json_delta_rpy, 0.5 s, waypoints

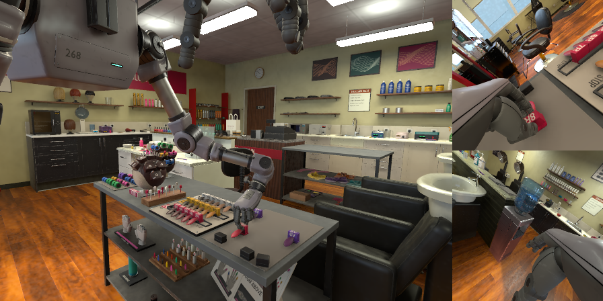R 541 -209 504, 6 12 -99, 100 3 7, 96, tips 15 -12 123, 26 105 124, 5 106 125, -16 106 122, -40 102 103. L 347 372 39, 1 -1 -100, 38 93 -1, 14, tips 15 -29 125, 21 -58 126, 5 -58 126, -11 -40 66, -27 -38 59. Base. Camera 639 -451 431, -40 91 -13, 91 41 1

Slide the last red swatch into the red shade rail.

{"left": {"position": {"x": -52.1, "y": 0.8, "z": 43.8}, "rotation": {"roll": -4.9, "pitch": -0.3, "yaw": -0.2}, "grip": 0.00, "thumb": {"thumb_x": 2.0, "thumb_y": -21.0, "thumb_z": -7.0}, "index": {"index_x": -1.0, "index_y": 11.7, "index_z": -4.6}, "middle": {"middle_x": 0.0, "middle_y": 9.2, "middle_z": -4.8}, "ring": {"ring_x": 0.0, "ring_y": 0.0, "ring_z": -4.7}, "little": {"little_x": 0.0, "little_y": 0.0, "little_z": -3.0}}}
